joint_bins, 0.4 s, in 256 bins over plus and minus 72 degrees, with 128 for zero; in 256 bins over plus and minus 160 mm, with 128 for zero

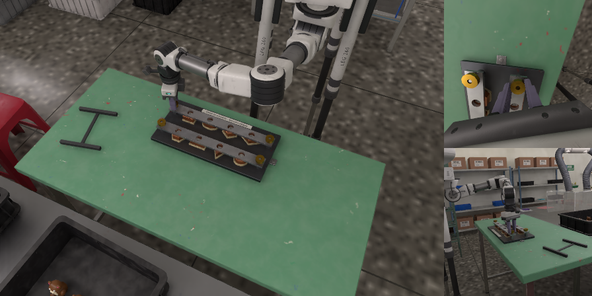R joints 13 102 99 109 -98 -78 -37, 430 -436 67, 0 0 -100, -99 -11 0, 28. Torso joints 614. Base. Camera 1264 -103 1023, -57 -11 -81, -19 98 0

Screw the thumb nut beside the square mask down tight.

127 124 125 127 129 124 213 0 128 128 128 128
